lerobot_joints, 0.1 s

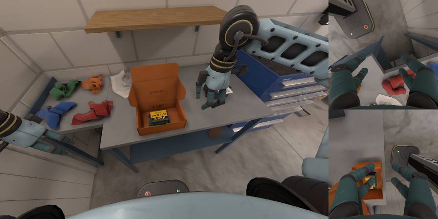R joints 110 56 -88 120 -71 101 62, 384 -189 219, 0 -1 -100, -100 -7 0, 36, tips 19 -26 131, 19 27 131, -19 26 131, -19 -26 131. L joints 107 105 -95 136 -82 96 101, 307 356 137, 4 -9 -99, 37 93 -7, 73, tips 19 44 131, 19 -45 131, -19 -44 131, -19 45 131. Torso joints 643. Base. Head -6 52. Camera 127 -7 516, 61 -6 -79, -10 -99 0
{"right_j1.pos": 110.0, "right_j2.pos": 56.0, "right_j3.pos": -87.6, "right_j4.pos": 119.5, "right_j5.pos": -70.8, "right_j6.pos": 101.1, "right_j7.pos": 61.8, "right_grip.pos": 32, "right_thumb_x.pos": 18.5, "right_thumb_y.pos": -25.8, "right_thumb_z.pos": 131.1, "right_index_x.pos": 18.6, "right_index_y.pos": 26.5, "right_index_z.pos": 131.4, "right_middle_x.pos": -18.6, "right_middle_y.pos": 26.2, "right_middle_z.pos": 131.4, "right_ring_x.pos": -18.6, "right_ring_y.pos": -26.5, "right_ring_z.pos": 131.5, "left_j1.pos": 107.2, "left_j2.pos": 105.4, "left_j3.pos": -95.1, "left_j4.pos": 136.5, "left_j5.pos": -81.7, "left_j6.pos": 96.2, "left_j7.pos": 100.6, "left_grip.pos": 65, "left_thumb_x.pos": 18.6, "left_thumb_y.pos": 44.3, "left_thumb_z.pos": 130.7, "left_index_x.pos": 18.6, "left_index_y.pos": -44.9, "left_index_z.pos": 131.3, "left_middle_x.pos": -18.6, "left_middle_y.pos": -44.2, "left_middle_z.pos": 131.2, "left_ring_x.pos": -18.6, "left_ring_y.pos": 44.7, "left_ring_z.pos": 131.1, "t1.pos": 643.3, "forward.pos": 0.0, "left.pos": 0.0, "turn_left.pos": 0.0, "pan.pos": -6.0, "tilt.pos": 52.0}

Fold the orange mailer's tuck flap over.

{"right_j1.pos": 112.2, "right_j2.pos": 43.5, "right_j3.pos": -85.7, "right_j4.pos": 106.8, "right_j5.pos": -68.5, "right_j6.pos": 103.5, "right_j7.pos": 62.3, "right_grip.pos": 23, "right_thumb_x.pos": 18.5, "right_thumb_y.pos": -21.5, "right_thumb_z.pos": 130.5, "right_index_x.pos": 18.6, "right_index_y.pos": 19.6, "right_index_z.pos": 130.3, "right_middle_x.pos": -18.6, "right_middle_y.pos": 19.3, "right_middle_z.pos": 130.3, "right_ring_x.pos": -18.6, "right_ring_y.pos": -19.0, "right_ring_z.pos": 130.4, "left_j1.pos": 106.5, "left_j2.pos": 97.8, "left_j3.pos": -95.9, "left_j4.pos": 135.4, "left_j5.pos": -79.5, "left_j6.pos": 90.9, "left_j7.pos": 95.4, "left_grip.pos": 65, "left_thumb_x.pos": 18.6, "left_thumb_y.pos": 44.1, "left_thumb_z.pos": 130.7, "left_index_x.pos": 18.6, "left_index_y.pos": -45.0, "left_index_z.pos": 131.3, "left_middle_x.pos": -18.6, "left_middle_y.pos": -44.4, "left_middle_z.pos": 131.2, "left_ring_x.pos": -18.6, "left_ring_y.pos": 44.6, "left_ring_z.pos": 131.1, "t1.pos": 643.2, "forward.pos": -0.2, "left.pos": -0.3, "turn_left.pos": 0.0, "pan.pos": -6.0, "tilt.pos": 52.0}
